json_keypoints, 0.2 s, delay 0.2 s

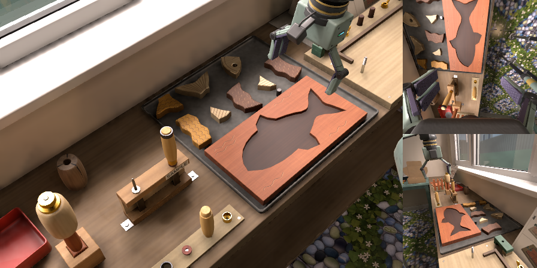R 543 111 288, 5 15 -99, -90 -43 -11, 120. Base. Camera -25 446 876, 63 -14 -76, -29 -95 -7
{"arm": {"points": [537.0, 92.1, 406.4, 606.0, 140.5, 296.0, 480.5, 80.7, 280.0]}, "base": [0.0, 0.0, 0.000]}

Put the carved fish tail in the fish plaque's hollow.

{"arm": {"points": [552.0, 102.3, 390.9, 633.3, 139.5, 289.4, 518.0, 101.3, 260.0]}, "base": [0.3, 0.0, 0.000]}
